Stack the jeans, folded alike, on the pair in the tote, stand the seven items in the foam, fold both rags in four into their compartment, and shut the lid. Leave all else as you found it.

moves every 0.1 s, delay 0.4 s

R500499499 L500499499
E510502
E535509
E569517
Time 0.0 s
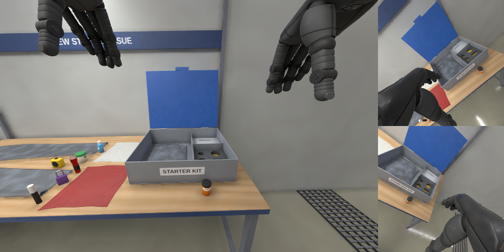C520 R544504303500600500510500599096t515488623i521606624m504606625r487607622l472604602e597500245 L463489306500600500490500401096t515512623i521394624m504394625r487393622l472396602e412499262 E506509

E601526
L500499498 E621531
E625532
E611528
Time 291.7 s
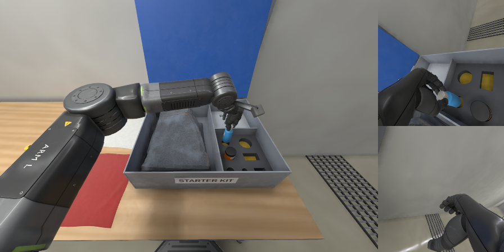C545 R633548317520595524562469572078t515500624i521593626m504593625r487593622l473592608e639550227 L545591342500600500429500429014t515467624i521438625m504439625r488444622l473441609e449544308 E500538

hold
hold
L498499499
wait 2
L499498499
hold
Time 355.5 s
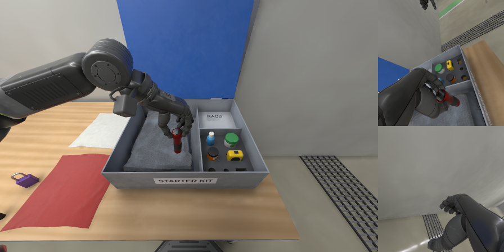C545 R634548317520595524562469572078t515500624i521593626m504593625r487593622l473592608e639550227 L495568312500600499404500471024t515473624i521434626m504434625r487441621l472439609e398538292 E500538

L528524493501507499500
L517527496500505500500
L509530497t503483496i499513496m501506498e509514505
L505530499e504512503
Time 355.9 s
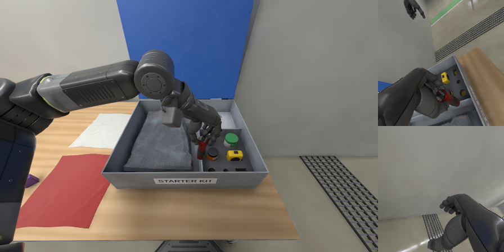C545 R634548317520595524562469572078t515500624i521593626m504593625r487593622l473592608e639550227 L515573309499600499401499483024t515473624i521434626m504434625r487441621l472439609e414538301 E500538

L502525499501500499500
L500519499
L499509499
hold
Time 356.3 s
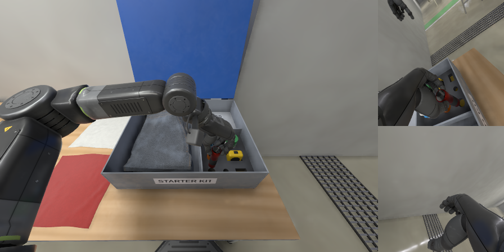C545 R633548317520595524562469572078t515500624i521593626m504593625r487593622l473592608e639550227 L524584307499600499400499491024t515473624i521434626m504434625r487441621l472439609e422544305 E500538

Lt501483495i500513496m500505498
hold
hold
hold
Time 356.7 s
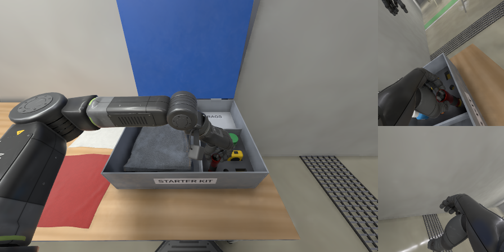C545 R633548317520595524562469572078t515500624i521593626m504593625r487593622l473592608e639550227 L525593307500600500400500491024t516473625i520435626m504435625r487441621l472439609e422548306 E500538

hold
L498498498
hold
L498498499
hold
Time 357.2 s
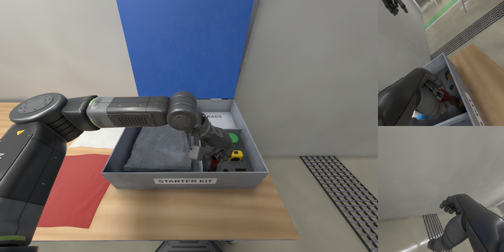C545 R633548317520595524562469572078t515500624i521593626m504593625r487593622l473592608e639550227 L525593307500600500400500491024t516473625i521435626m504435625r487441621l472439609e422548306 E500538

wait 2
L499500499
L499503499t500483495
L499505499
L499505499
L499505500
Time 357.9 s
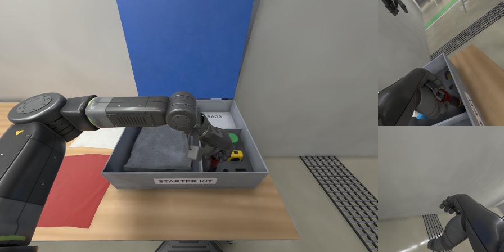C545 R633548317520595524562469572078t515500624i521593626m504593625r487593622l473592608e639550227 L524593307500600500400500491024t516473625i521435626m504435625r487441621l472439609e422548306 E500538

L499505500
L499505499
L499505499
L499505499
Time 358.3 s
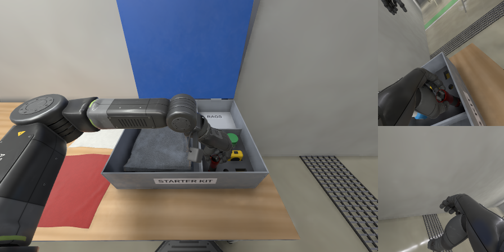C545 R633548317520595524562469572078t515500624i521593626m504593625r487593622l473592608e639550227 L524595307500600500400500491024t515473625i521435626m504435625r487441621l472439609e422549306 E500538

L499505500
L499505499
L499505499
L499504499
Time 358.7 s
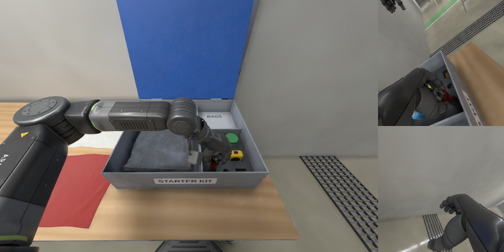C545 R633548317520595524562469572078t515500624i521593626m504593625r487593622l473592608e639550227 L524597307500600500400500491024t515473625i521435626m504435625r487441621l472439609e422550306 E500538

L499504500
L499505500
L499499499
L499498499
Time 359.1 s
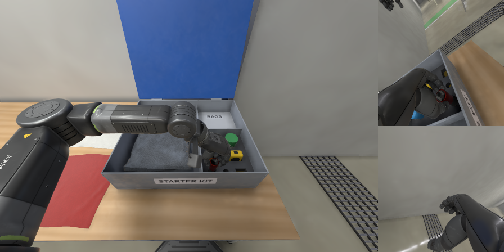C545 R633548317520595524562469572078t515500624i521593626m504593625r487593622l473592608e639550227 L524600307500600500400500491024t515473625i521435626m504435625r487441621l472439609e422552306 E500538

hold
hold
Lt503482495
hold
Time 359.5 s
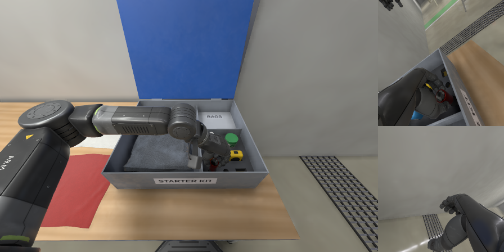C544 R634548317520595524562469572078t515500624i521593626m504593625r487593622l473592608e639550227 L524601307500600500400500491024t515474624i521435626m504435625r487441621l472439609e422552306 E500538

Lt502484496i499511497m500504499
Lt500493499i500505499m500502500
Lt499500500i500500499m500499500
Lt499501500i500499500r500499500l500499500
